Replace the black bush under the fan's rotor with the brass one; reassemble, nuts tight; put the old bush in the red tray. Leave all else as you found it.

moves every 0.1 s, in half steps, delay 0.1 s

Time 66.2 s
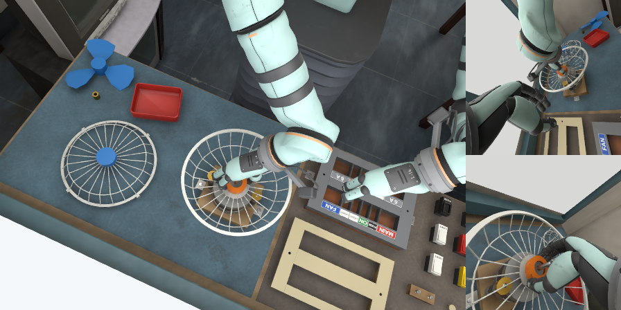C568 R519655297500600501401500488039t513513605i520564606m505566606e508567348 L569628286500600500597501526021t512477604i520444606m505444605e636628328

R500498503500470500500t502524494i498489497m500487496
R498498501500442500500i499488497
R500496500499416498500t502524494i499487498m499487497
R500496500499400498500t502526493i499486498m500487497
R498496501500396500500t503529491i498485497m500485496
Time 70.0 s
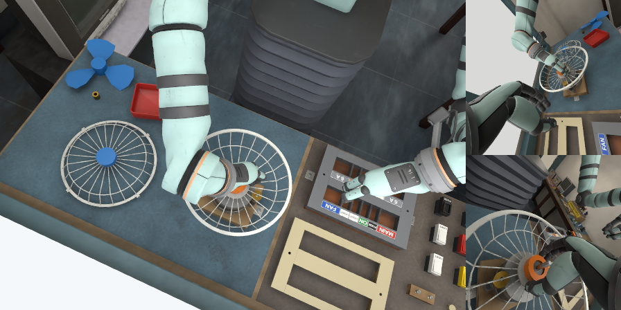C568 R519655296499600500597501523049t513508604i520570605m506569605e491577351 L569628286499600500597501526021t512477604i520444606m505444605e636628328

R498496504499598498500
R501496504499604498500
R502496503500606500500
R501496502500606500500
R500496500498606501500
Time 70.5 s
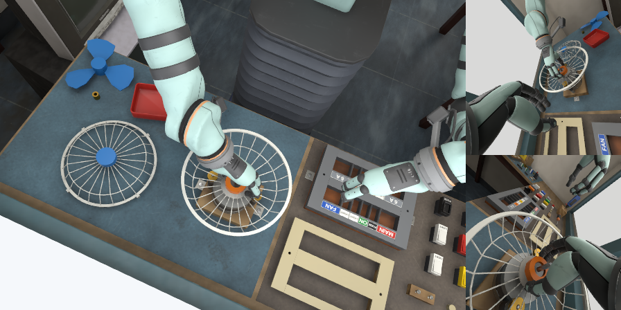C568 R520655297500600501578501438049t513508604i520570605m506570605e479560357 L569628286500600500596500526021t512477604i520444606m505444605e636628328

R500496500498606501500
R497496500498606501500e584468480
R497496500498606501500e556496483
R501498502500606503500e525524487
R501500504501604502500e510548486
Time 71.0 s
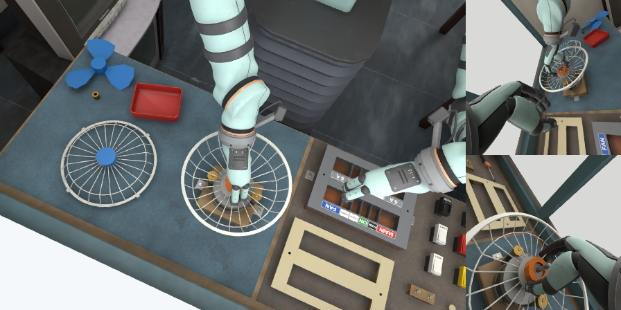C568 R519655296501600500499500400049t513508604i520570605m506570605e495550353 L569628286499600500596501526021t512477604i520444606m505444605e636628328

R500500503501604502500e526548484
R501498502501606502500e545546484
R504496502500604500500t500503500i500497500m500497500e552548483
R506498501500590500500t500506500i500495500m500495500
R503498500500572500500i500495500m500495500
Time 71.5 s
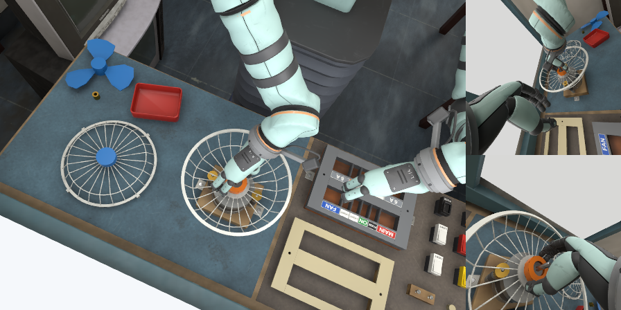C568 R519655297501600500411501455048t513509604i520569605m506569605e503561349 L569628286500600500597500526021t512477604i520444606m505444605e636628328

R501496502498542501500t500505500i500495500m500495500
Rt500501500i500495500m499500500
Ri499500500m500499500
R500498503500494500500t501513498i499495499m500493498
R500498503500470500500t502524494i498490498m500488496
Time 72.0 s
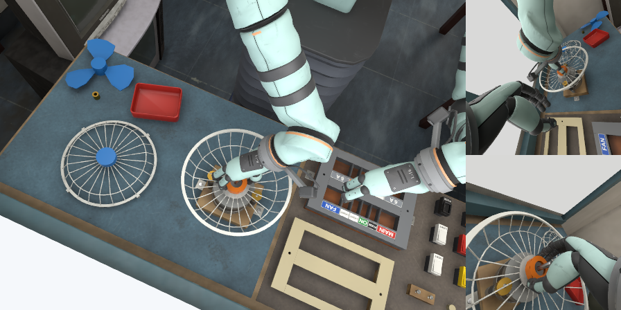C568 R519655296500600500401500488040t513513605i521564605m505566606e509566348 L569628286500600500597500526021t512477604i520444606m505444605e636628328

R500496503500442500500t501520495i499490498m500490497
R498496501500416500500t501522494i499489498m500489497
R498496501500400500500t501524493i499487497m500487496
R497496502499396498500t502528491i499487497m499486495
R498496501500394497500t502531490i498485497m499485495
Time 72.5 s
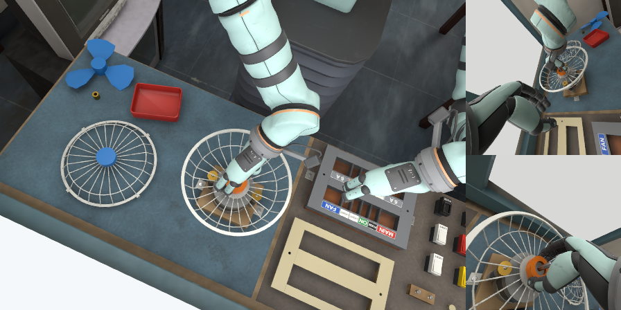C568 R519655296499600500425500434035t513516604i520563605m505564605e498560350 L569628286499600500597501526021t512477604i520444606m505444605e636628328

R498496501502394499500i498486497e420498529
R498496501500394500500e436496527
R498496501499394498500t503532489
R498496501499394498500e487484509
R499496498499394498500
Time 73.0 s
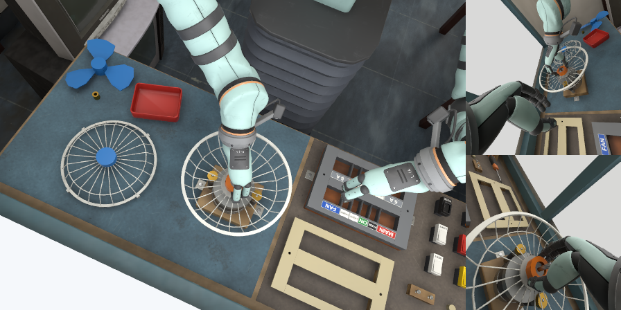C568 R520655297500600501515501401034t513516604i520562605m504563605e479559357 L569628286499600500596501526021t512477604i520444606m505444605e636628328

R499496498500394500500
R500496497499394498500e538516481
R503496498499394498500e514550485
R503496498500394500500e508576487
R502496499498396501500t500533489m501488496e520590483
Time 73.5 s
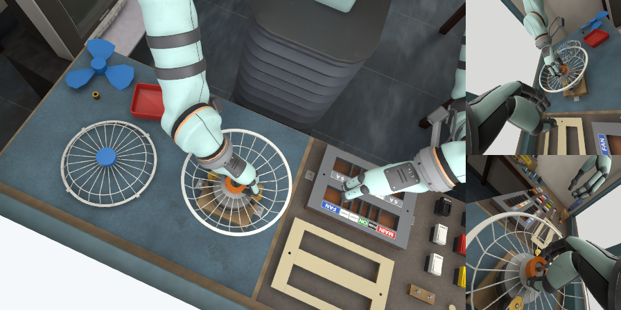C568 R519655297500600500591500460034t514515604i520561605m504562605e485560354 L569628286500600500597500526021t512477604i520444606m505444605e636628328

R502496499498410501500e536590485
R502496499500428500500
R502496499500458500500
hold
hold
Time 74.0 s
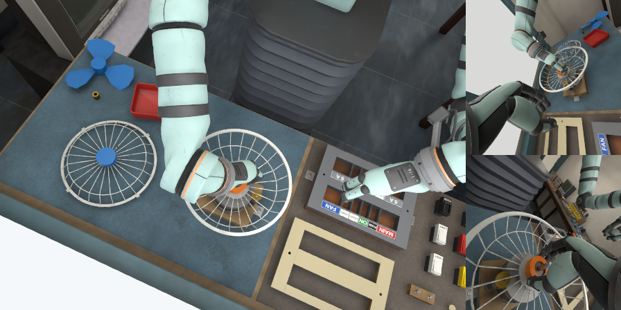C568 R519655297500600500595500532034t514516604i521562605m505563605e494578351 L569628286500600500596501526021t512477604i520444606m505444605e636628328

hold
Rt499524493i498489498m500489497
Rt499508498i499496499m500496499
Rt500499500i500501500m500501500
Rt500499500i500501500m500501500
R503496500t500499500i500502500m500502500
Rt500499500i500502500m500502500
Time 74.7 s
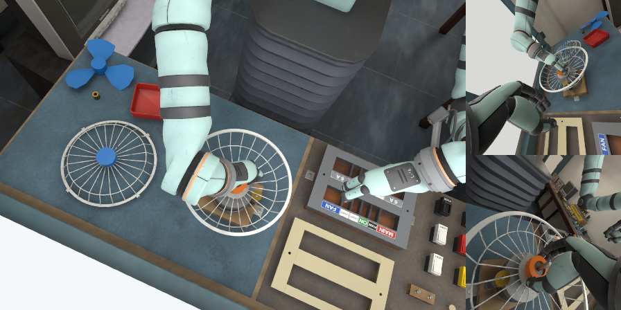C568 R519655297500600500595500533039t515513604i521564605m506565605e494578351 L569628286500600500596501526021t512477604i520444606m505444605e636628328

Rt499494500i500505500m500505500
Rt498494500i499506500
Rt497495500i499504500
R501496504t498499500i499501500
Rt499501500
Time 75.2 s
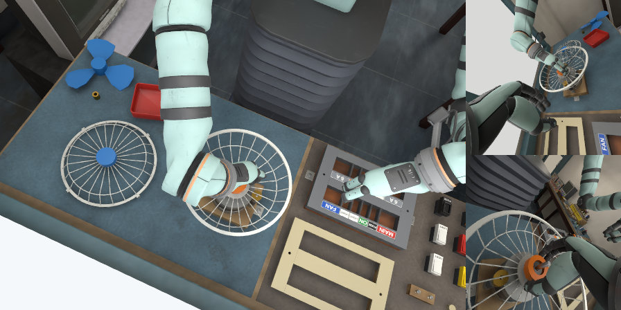C568 R519655296500600500595500532050t514507604i520570605m506569605e494578351 L569628286499600500596501526021t512477604i520444606m505444605e636628328

Rt500502500
R499498506500504500500
R498498504500530500500
R500496503500560500500
R501494504500584500500
R499496506499598498500
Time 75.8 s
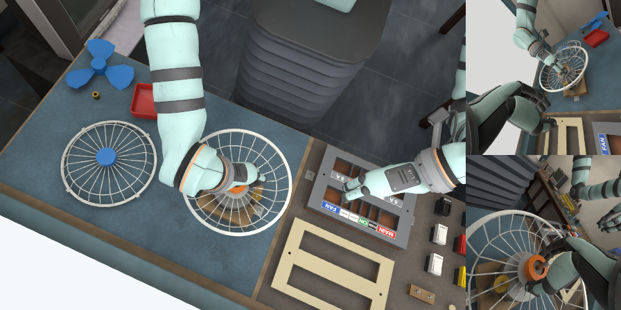C568 R519655296499600500600501510048t513509604i520569605m506570605e488573352 L569628286499600500597501526021t512477604i520444606m505444605e636628328

R499496506499604498500
R500496503500606500500
R503496500500606500500
R503496500498606501500
R500496500498606501500
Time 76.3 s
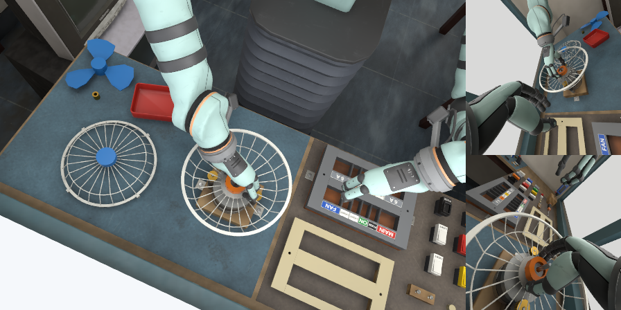C568 R520655297501600501564500423048t513509604i520569605m506570605e481557357 L569628286500600500596500526021t512477604i520444606m505444605e636628328

R497496500498606501500e575474482
R497496500498606501500e553498482
R498498501500604503500e524528486
R500502503501604502500e509556484
R500498503501606502500e526548484
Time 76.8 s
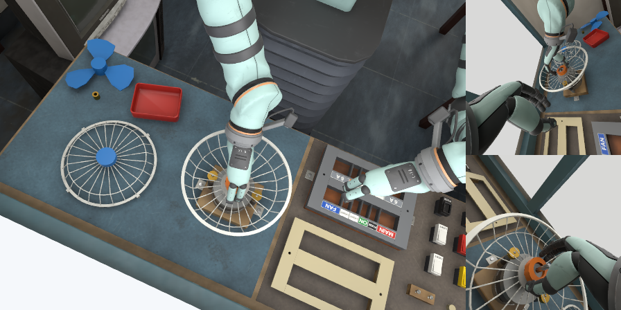C568 R519654296501600500470500405048t513509604i520569605m506570605e494552353 L569628286499600500596501526021t512477604i520444606m505444605e636628328

R501496502501606502500
R504498502500602500500t500503500i500497500m500497500e553550482
R506496501498592501500t500505500i500495500m500495500
R502498503500574500500i500495500
R500498503500540500500t500505500i500495500m500495500
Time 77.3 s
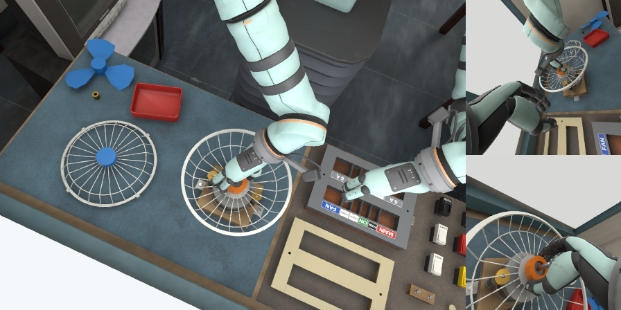C568 R519655296500600500405500470044t513511605i520567605m506568605e505564349 L569628286499600500596501526021t512477604i520444606m505444605e636628328

R498498501500512500500t500504500i500499500m499500500
Rt500504500i500501500m500501500
R501496504498496501500t500505500i499497500m500497500
R500496503498470501500t501517497i499490499m500490498
R498498501500440500500t502528491i498483496m500484495
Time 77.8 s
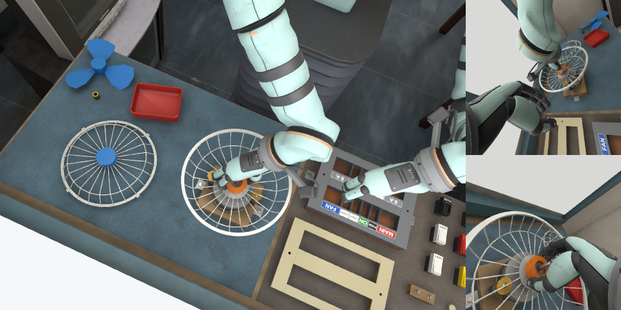C568 R519655296500600500401500487038t513515605i520566605m505566605e508566348 L569628286499600500597501526021t512477604i520444606m505444605e636628328

R500498503500418500500t502532489i498482496m499484495
R498496504500406500500t502533487i498481495m500482494
R498496504502402499500t502533488
R498496501502400499500
R498496501499398498500i498483496e422500528
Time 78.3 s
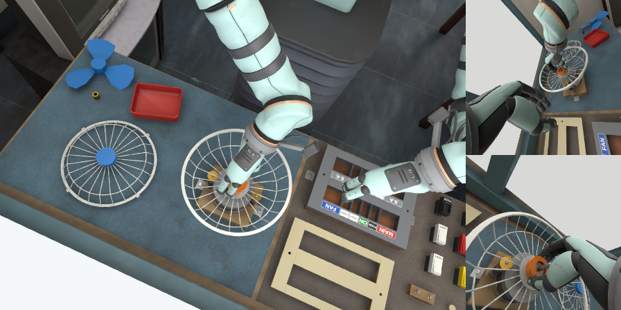C568 R519655296500600501437500422033t514517605i520562605m505563605e493561351 L569628286499600500596501526021t512477604i520444606m505444605e636628328

R500496503499398498500
R498496501500400500500e453494523
R498498501499402498500
R498498501499412498500
R497496500500424500500
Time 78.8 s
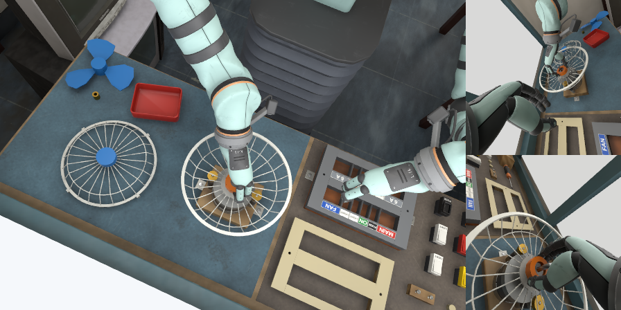C568 R520655297500600500527500404033t513516605i520561605m506563605e478559358 L569628286500600500596501526021t512477604i520444606m505444605e636628328

R499494498500442500500
R499492498500456500500
R499490498500462500500
R500488500500458500500e519504492
R502488499499436498500e503528493
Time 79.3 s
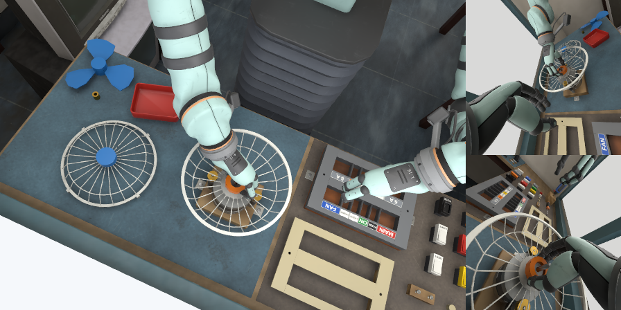C568 R519654297500600500570501429034t514516605i520562605m506562605e486554355 L569628286500600500596500526021t512477604i520444606m505444605e636628328

R502488499499418498500e499550491
R500490500500444500500e503538493
R498496501501480502500e503518498
R500498500
hold
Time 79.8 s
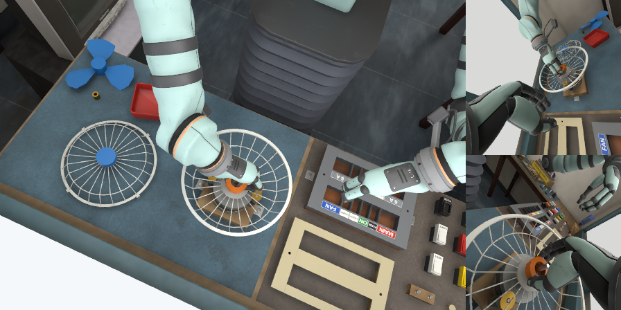C568 R519653297500600500596501473033t513516605i520561605m506562605e486561354 L569628286500600500596500526021t512477604i520444606m505444605e636628328

hold
R500482500
R501466502e487486506
R498448504e476476514
R491438511
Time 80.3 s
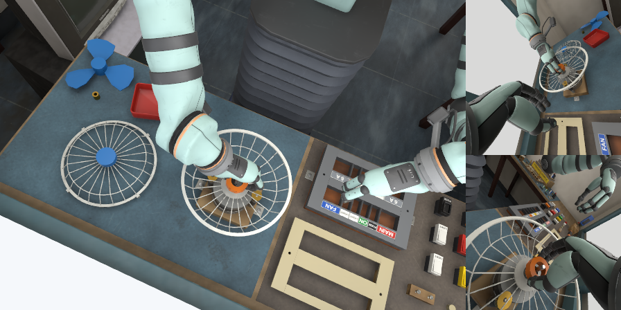C568 R519650296499600500596501473033t513516605i520561605m506562605e485559354 L569628286499600500596501526021t512477604i520444606m505444605e636628328

R468452532499502498500
R444474556499504498500
R430486568500506500500
R426492571502506499500
R426494571502506499500e434488559
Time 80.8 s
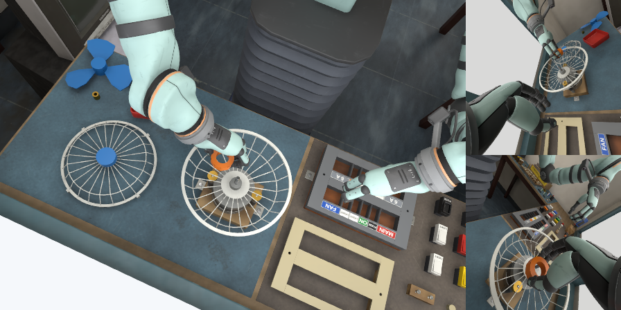C568 R509640306500600499595500470033t513516605i520561605m506562605e472548364 L569628286499600500596501526021t512477604i520444606m505444605e636628328

R426498571501506502500e436494562
R430516568501508502500e439510560
R440536561502508499500e447532547
R458566544502510499500
R476588524501510502500
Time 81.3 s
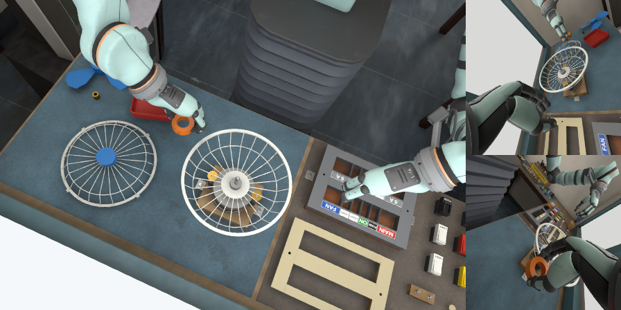C568 R491642323500600499593500464033t513516605i520561605m506562605e455548380 L569628286499600500596501526021t512477604i520444606m505444605e636628328

R488594514501510502500
R491596511500510500500t503534487m499484495
R494594509500508500500
R497590507498506501500
R499574506
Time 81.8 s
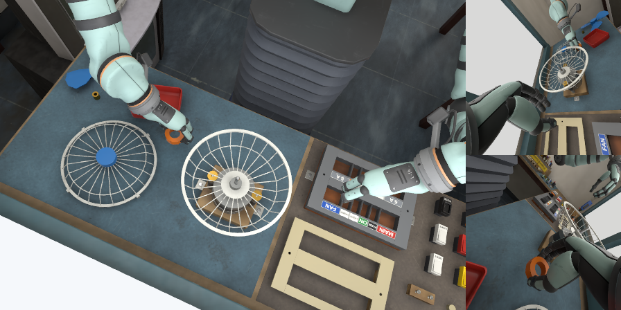C568 R485670328500600501590500456033t513516605i520561605m505563605e451569380 L569628286500600500596500526021t512477604i520444606m505444605e636628328

R500556503
R501538502
R503524500t502526492i498488497m500487496
R503510500t501509498i499496499m500496499
Rt500499500i500501500m500501500
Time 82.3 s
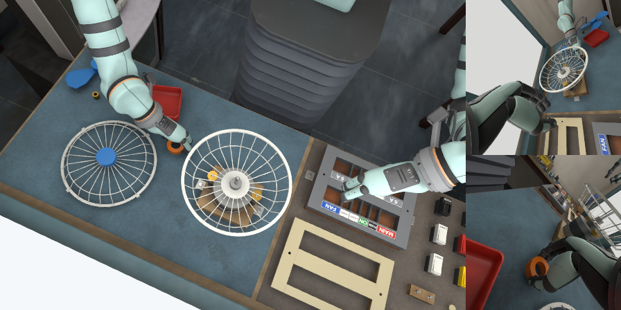C568 R485685329500600500589500454033t513516605i520562605m505563606e453582379 L569628286500600500596500526021t512477604i520444606m505444605e636628328

Rt500499500i500501500
Rt500499500i500502500m500502500
Rt500499500i500502500m500502500
Rt500495500i500505500m500506500
Rt500491500i500508500m500509500
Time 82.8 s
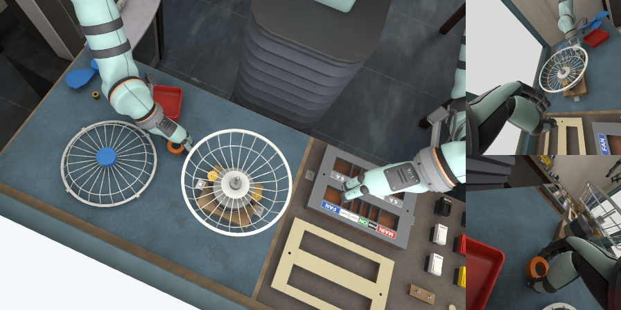C568 R485686329500600500589500454040t513513605i520565605m505566606e453583379 L569628286500600500596500526021t512477604i520444606m505444605e636628328

Rt500494500i500506500m500506500
Rt500498500i500503500m500501500
hold
hold
R500484500
R500468500 L498498501500502500500
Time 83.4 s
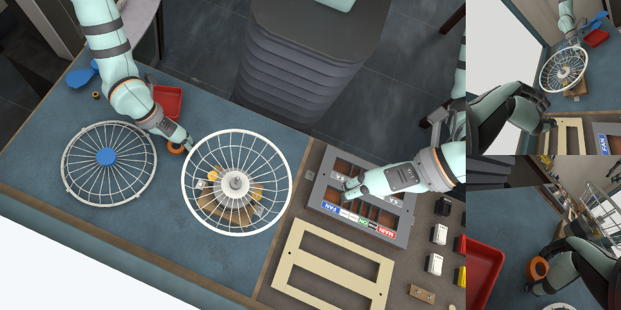C568 R485685329500600500589500454051t513508605i520571605m505571606e453583379 L569628286500600500596500526021t512477604i520444606m505444605e636628328

R500450503 L486502500500512500500
R501434502t499503500i500497500m500497500 L471508501500526500500
R503418500t499508500i500492500m500491500 L463510499500532500500
R504406499t500512500i500488500m500488500 L459512497500534500500
R504400499502502499500t500511500i500488500m500489500 L459512497500536500500
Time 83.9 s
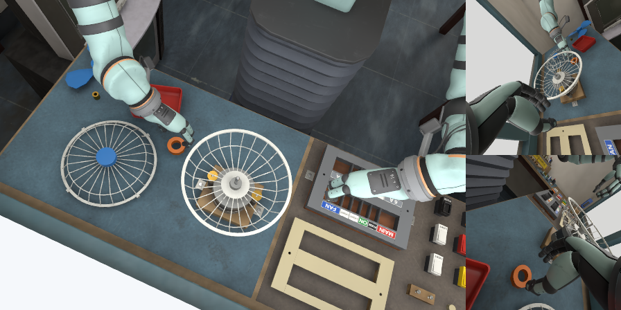C568 R485669329500600499589500454042t512512605i520566606m505566606e451570380 L562631286500600500600500507021t512477604i520444606m505444605e631627326

R503398498t500504500i500494500 L460512499499536498500
R507398495500502500500t500504500i500496500 L460512499498536501500
R511402488500502500500t500503499i499497499m500497499 L457510498498536501500e446486489
R522422465502502499500t501513497i499493498m500493497 L457510498498534501500
R535448442502504499500t500503499i500499499m500499499 L459512497500534500500
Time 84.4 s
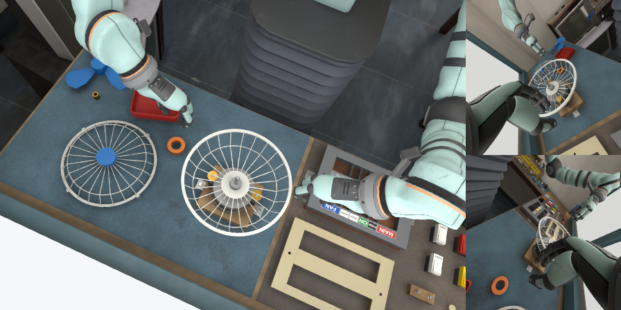C568 R487642326500600499588500452022t513521604i520556605m505556605e453547384 L550635284500600500596500472021t512477604i520444606m505444605e619623322

R542480427t500499501i500502501m500502501 L466516497500534500500
R541504430500502500500m500504501 L473520497498530501500
R528520456t500497501 L482526498498516501500
R513524481498502501500t500499500 L491526501
R503516498 L496514505499500498500
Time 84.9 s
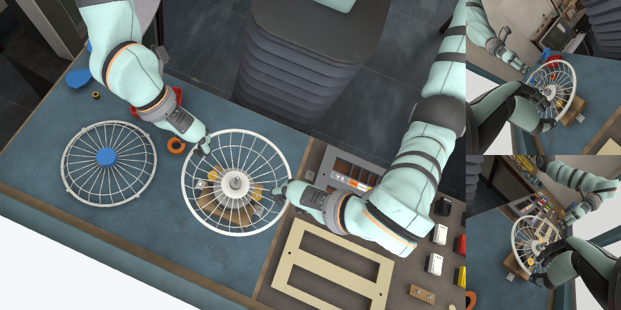C568 R496641310500600501587500450022t513522605i520557606m505557605e462547373 L542642283500600500587500450021t512477604i520444606m505444605e608619320

R501504504
hold
hold
hold
hold
L503496500
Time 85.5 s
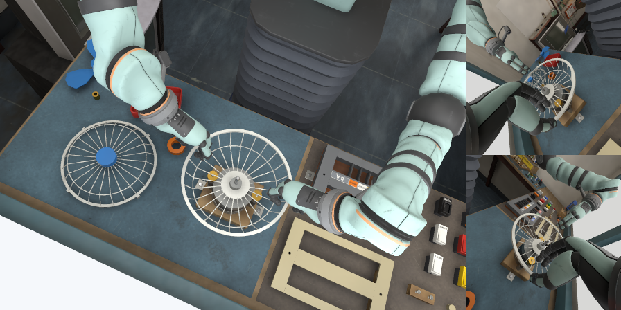C568 R496643310500600500587500450022t513522605i520557606m505557605e463549371 L542643283501600500587499451021t512477604i520444606m505444605e607619321

hold
L504496502
hold
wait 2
R501508502 L501508502500500503500
R501520502 L501520502
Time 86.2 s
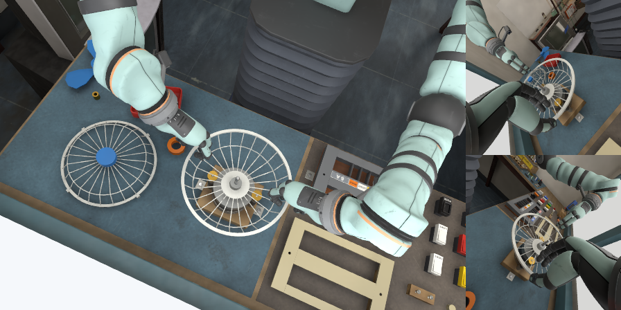C568 R496643310500600500587500450022t513522605i520557606m505557605e463549371 L542643283501600500587499451021t512477604i520444606m505444605e608619321

R501522502 L501524502
R501522502 L501524502
R501520502 L501520504
R502516503 L501516504
R502508503 L501508502
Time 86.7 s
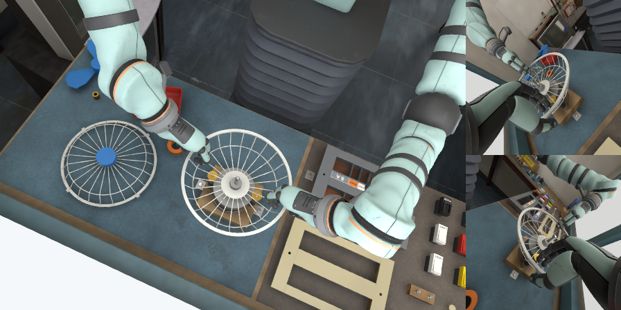C568 R496650310500600500587500450022t513522605i520557606m505557605e462555370 L542650283500600500587500451021t512477604i520444606m505444605e607622323

hold
hold
Rt500503500i500496500m500498501 Lt501497500i500504500m500503500
Rt500505500i500494500m500496501 Lt501494500i500506500m500505500
Rt500505500i500493500m500495500 Lm500505500
Rt500505500i500493500m500494500 Lt500495500i500506500m500505500
